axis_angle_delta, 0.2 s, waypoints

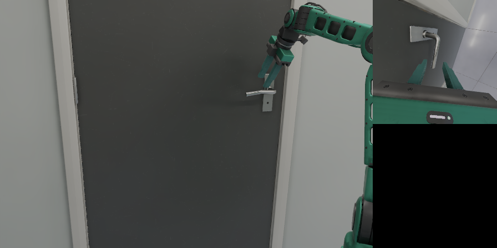R 766 -511 1204, 45 -21 -87, -64 60 -48, 50. Camera 234 914 1496, 51 -80 -31, -84 -54 1

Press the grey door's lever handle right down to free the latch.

position: 0.6 0.3 -0.6; rotation: -0.75 0.56 -0.37 1.3
